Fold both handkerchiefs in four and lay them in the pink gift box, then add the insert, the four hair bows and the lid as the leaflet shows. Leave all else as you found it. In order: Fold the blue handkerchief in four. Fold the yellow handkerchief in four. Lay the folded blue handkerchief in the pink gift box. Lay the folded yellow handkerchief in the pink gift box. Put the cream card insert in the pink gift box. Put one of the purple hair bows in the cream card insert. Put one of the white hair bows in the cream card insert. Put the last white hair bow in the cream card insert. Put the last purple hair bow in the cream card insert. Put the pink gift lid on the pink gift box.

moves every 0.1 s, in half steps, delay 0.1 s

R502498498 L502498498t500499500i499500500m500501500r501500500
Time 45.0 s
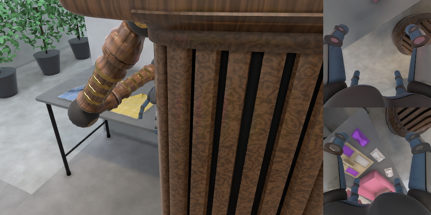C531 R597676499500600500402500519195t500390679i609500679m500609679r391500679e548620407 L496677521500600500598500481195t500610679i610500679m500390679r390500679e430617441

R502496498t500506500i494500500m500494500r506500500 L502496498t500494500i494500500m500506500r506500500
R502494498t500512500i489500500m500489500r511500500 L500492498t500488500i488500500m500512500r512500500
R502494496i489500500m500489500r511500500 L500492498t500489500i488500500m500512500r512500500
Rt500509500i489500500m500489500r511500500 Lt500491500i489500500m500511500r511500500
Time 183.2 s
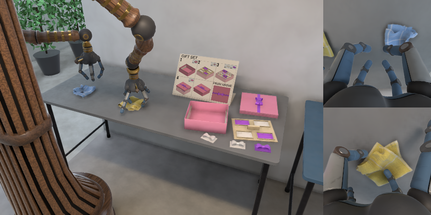C531 R454707611500600500414500551065t500456677i645500659m500541677r355500658e479569535 L379677652500600500403500476054t500537679i537500679m500463679r464500678e282591615

R504498494t500501501i501500499m500498501r500500501
R504498494t500499503i502500498m500505504r498500498
R504498496t500498502i503500498m500503503r498500498
R502498496t500513495i495500504m500483493r506500505
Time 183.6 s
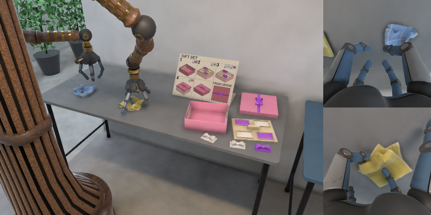C531 R455707610500600500414500551058t500459679i645500658m500537678r355500658e479568534 L379677652500600500403500476054t500537679i537500679m500463679r464500678e282591616

R502498496t500501500i501500499m500500501r499500499
R502498496m500509503
R504498496
R502498496
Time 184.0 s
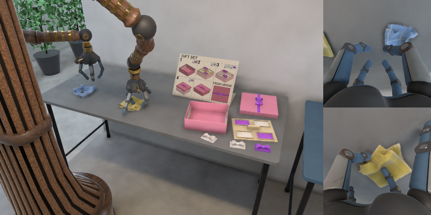C531 R457707609500600500414500551057t500461678i643500660m500537678r355500658e480568533 L379677652500600500403500476054t500537679i537500679m500463679r464500678e282591616

R500500496i504500496
Ri504500496m500503501
hold
Ri503500497m500503501
hold
Rm500504501
R498494498
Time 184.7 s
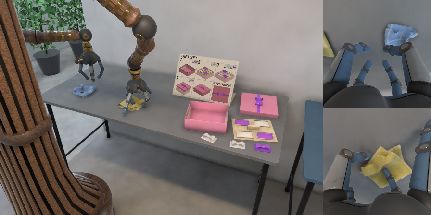C531 R457707609500600500414500551059t500460679i642500661m500539678r354500657e480568533 L379677652500600500403500476054t500537679i537500679m500463679r464500678e282591616

R498474498i503500497
R498450500
R498432500m500499500
R498426500i503500497m500498500e534462494
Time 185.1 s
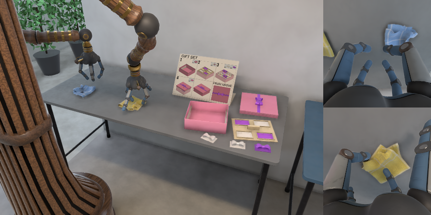C531 R457697609500600500414500551062t500460679i641500662m500542679r354500657e484564530 L379677652500600500403500476054t500537679i537500679m500463679r464500678e282591616

R498436498e530464496
R498452498i503500497
R498474500i503500497
Ri503500497
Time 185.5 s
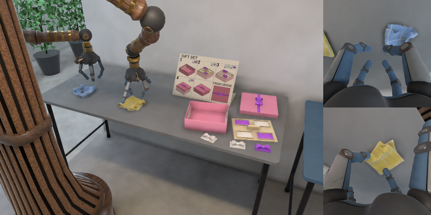C531 R457687609500600500414500551060t500460679i639500663m500540679r354500657e489558529 L379677652500600500403500476054t500537679i537500679m500463679r464500678e282591616

Ri503500497
Ri503500497
Rt500499501m500501500
Rt500488504i499500500m500512503r505500505
Rt500468506i490500506m500535506r517500513
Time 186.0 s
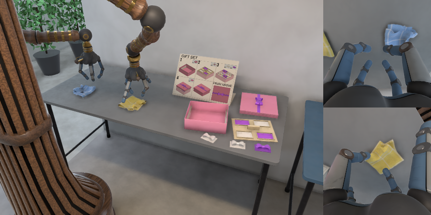C531 R457687609500600500414500551065t500458680i636500666m500542680r355500658e489558529 L379677652500600500403500476054t500537679i537500679m500463679r464500678e282591616

Rt500447503i481500510m500552503r529500519
Rt500446497i484500508m500557497r531500517
Rt500461494i489500504m500540494
Rt500483496i492500502m500522495r511500504
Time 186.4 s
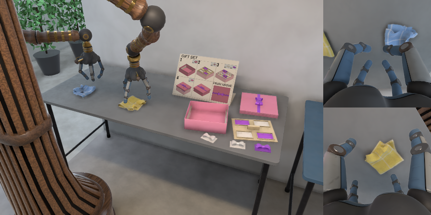C531 R457687609500600500414500551184t500398681i615500677m500602682r386500677e489558529 L379677652500600500403500476054t500537679i537500679m500463679r464500678e282591616

Rt500492497
Rt500497499i496500501
hold
R496498500500502500500t500508500i496500500m500497499r504500500 L496500500t500503500i503500500m500497500r496500500
